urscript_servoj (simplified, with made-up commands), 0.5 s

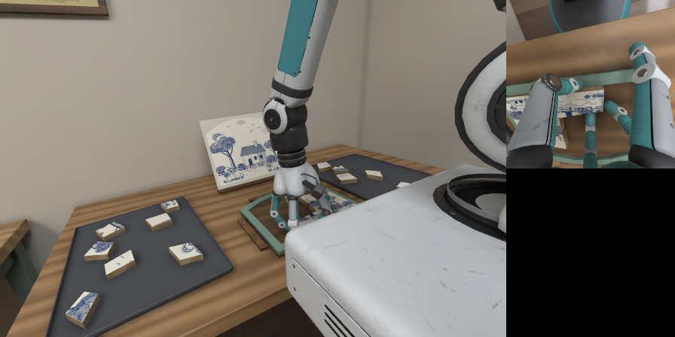R joints -9 18 139 -9 30 -9, 374 32 28, -9 -9 -99, 89 43 -12, 52, tips 0 -34 146, 89 -29 145, 18 27 146, -21 29 147, -89 -29 145. Torso joints 692. Base. Camera -8 317 341, 86 -38 -34, -43 -90 -9
servoj([-0.1616, 0.3096, 2.4246, -0.1568, 0.5184, -0.1496])
rq_move(172)
set_thumb([0.000, -0.034, 0.146])
set_index([0.089, -0.029, 0.145])
set_middle([0.018, 0.027, 0.146])
set_ring([-0.021, 0.029, 0.147])
set_little([-0.089, -0.029, 0.145])
set_torso([0.692])
set_base([0.000, 0.000, 0.0000])

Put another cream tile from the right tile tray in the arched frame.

servoj([-0.1428, 0.2466, 2.4165, -0.1501, 0.5854, -0.2053])
rq_move(161)
set_thumb([0.000, -0.037, 0.146])
set_index([0.105, -0.034, 0.136])
set_middle([0.022, 0.031, 0.146])
set_ring([-0.022, 0.030, 0.146])
set_little([-0.106, -0.034, 0.134])
set_base([0.000, 0.000, 0.0001])
